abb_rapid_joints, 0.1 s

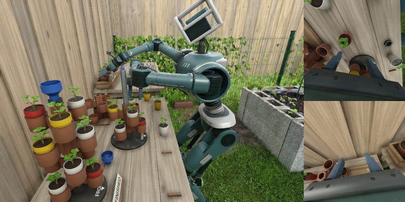R joints 120 52 -124 97 -123 43 66, 647 -299 278, 82 -2 -57, -2 -100 0, 62. L joints 96 -4 -91 83 -89 95 -41, 406 -90 173, 8 11 -99, -78 62 0, 72. Torso joints 299. Base. Camera 341 955 611, -4 -91 -41, -100 5 -2
T_ROB_R: MoveAbsJ [120.4,51.8,-124.2,97.3,-123.0,42.9,66.2], vmax, fine, tool0;
T_ROB_R: g_MoveTo 62.0;
T_ROB_L: MoveAbsJ [95.5,-4.2,-91.4,83.4,-89.3,94.9,-41.2], vmax, fine, tool0;
T_ROB_L: g_MoveTo 72.3;
Set_torso [299.1];
Set_base [0.0,0.0,0.0];

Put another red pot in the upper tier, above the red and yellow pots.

T_ROB_R: MoveAbsJ [119.8,53.5,-124.2,97.1,-125.1,40.5,65.5], vmax, fine, tool0;
T_ROB_L: MoveAbsJ [94.3,-9.1,-94.3,76.9,-93.0,92.7,-51.3], vmax, fine, tool0;
Set_base [-0.2,0.1,0.0];
